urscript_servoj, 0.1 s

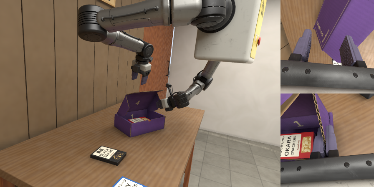R joints 28 33 -95 114 -39 -99 103, 360 -141 139, 89 -24 -39, -25 -97 4, 2. L joints 80 24 -102 119 57 -70 8, 424 0 295, 25 -23 -94, -96 3 -26, 56. Torso joints 505. Base. Camera -136 803 424, 55 -81 -21, -82 -57 8
servoj([0.4812, 0.5846, -1.6510, 1.9976, -0.6818, -1.7357, 1.7934]) # right
rq_move(249) # right
servoj([1.4036, 0.4248, -1.7751, 2.0756, 1.0032, -1.2152, 0.1381]) # left
rq_move(102) # left
set_torso([0.505])
set_base([0.000, 0.000, 0.0000])

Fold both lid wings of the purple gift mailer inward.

servoj([0.4814, 0.5833, -1.6536, 1.9958, -0.6863, -1.7399, 1.7883]) # right
rq_move(255) # right
servoj([1.4261, 0.2617, -1.7976, 1.9709, 1.1204, -1.2824, 0.0392]) # left
